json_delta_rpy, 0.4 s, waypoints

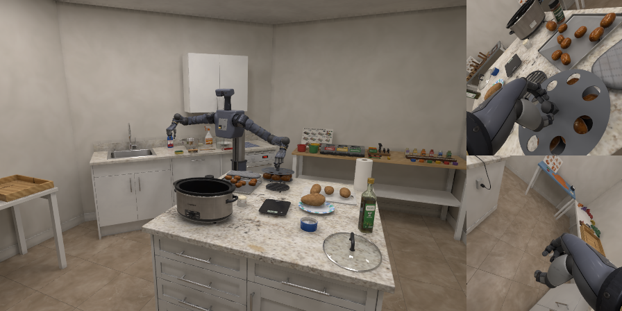R 520 -291 288, 0 -1 -100, 97 26 0, 22, tips 15 21 124, 15 73 126, 7 43 74, -10 40 66, -21 39 59. L 150 704 125, -1 -1 -100, -98 -21 1, 31, tips 16 -24 124, 24 -69 125, 7 -69 125, -10 -41 59, -22 -40 54. Base. Camera 1956 1990 715, -69 -69 -22, -71 71 0

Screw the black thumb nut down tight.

{"right": {"position": {"x": 0.2, "y": 0.5, "z": 0.5}, "rotation": {"roll": 0.1, "pitch": 0.0, "yaw": 0.5}, "thumb": {"thumb_x": -0.1, "thumb_y": 0.1, "thumb_z": 0.0}, "index": {"index_x": 0.0, "index_y": -0.2, "index_z": 0.0}, "middle": {"middle_x": 0.0, "middle_y": 0.1, "middle_z": 0.2}, "ring": {"ring_x": -0.1, "ring_y": -0.1, "ring_z": -0.1}, "little": {"little_x": -0.5, "little_y": -0.1, "little_z": -0.5}}, "left": {"position": {"x": 1.3, "y": 0.6, "z": -0.4}, "rotation": {"roll": 0.4, "pitch": 0.0, "yaw": 47.0}, "grip": 0.33, "thumb": {"thumb_x": -0.1, "thumb_y": 0.0, "thumb_z": 0.0}, "index": {"index_x": 0.0, "index_y": -0.1, "index_z": 0.0}, "middle": {"middle_x": 0.0, "middle_y": -0.9, "middle_z": 0.0}, "ring": {"ring_x": 0.0, "ring_y": 0.0, "ring_z": 5.1}, "little": {"little_x": 1.0, "little_y": 1.0, "little_z": 5.0}}, "base": {"forward": -0.1, "left": 0.1, "turn_left": 0.0}}
